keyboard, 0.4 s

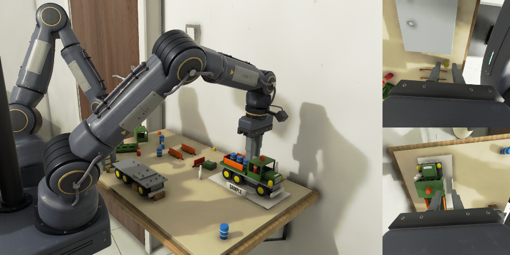R 198 376 857, 0 100 0, -74 0 -67, 26. L -287 493 991, 0 100 0, -74 0 -67, 28. Base. Camera 531, 1 33 95, 100 -2 0

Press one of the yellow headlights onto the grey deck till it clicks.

L> f10 x28
